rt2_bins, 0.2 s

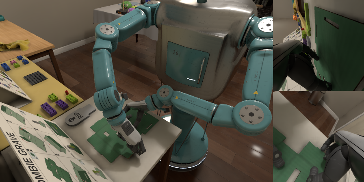R 554 20 779, 0 -15 -99, 1 99 -15, 31, tips 16 17 107, 15 83 109, 6 44 74. L 485 -68 774, 75 -2 -66, 1 100 -2, 43, tips 13 -8 125, 16 -89 125, 6 -44 74. Base. Camera 805 279 1337, -59 -52 -62, -65 76 -1

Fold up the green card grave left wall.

0 128 121 136 128 128 128 216 128 128 128 128 126 127 128 128 128 128 126 128 128 128 128 169 122 119 127 125 132 127 128 128 125 128 128 128
